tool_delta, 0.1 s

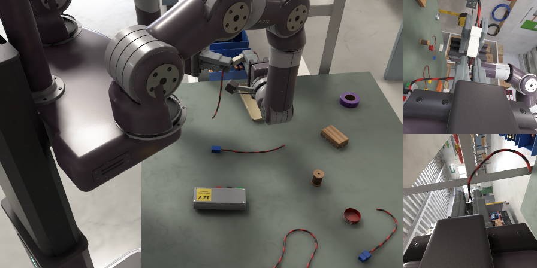R 121 688 1018, -23 0 97, 0 100 1, 15. L 61 688 987, 91 -1 -40, -1 -100 1, 10. Base. Camera 908, -1 69 72, 100 1 0

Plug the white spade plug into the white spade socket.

R497501499500499500492 L504501502499501501499
